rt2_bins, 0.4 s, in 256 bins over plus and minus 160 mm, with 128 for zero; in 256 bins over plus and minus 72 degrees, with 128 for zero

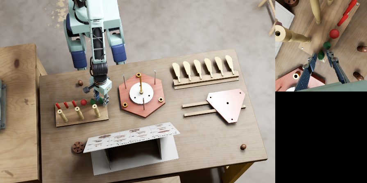R 502 -1 40, 12 -12 -99, -72 -70 0, 41. Base. Camera 1294 134 1747, -43 3 -90, 16 99 -4

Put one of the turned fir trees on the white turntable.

0 128 128 128 128 128 128 253 128 128 128
